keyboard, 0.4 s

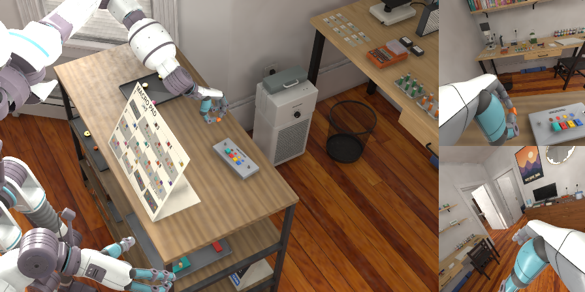R -139 1190 678, 60 58 54, 69 -4 -72, 119, tips 21 -14 152, 30 130 154, 6 130 155. L 30 1608 1539, 23 93 -29, -71 -4 -71, 3, tips 24 -40 133, 27 -73 136, 9 -55 82. Base. Camera 1702, 2 75 66, 100 -2 0

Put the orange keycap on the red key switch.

L> d37 f5 s74 i13 e2 j7 x3
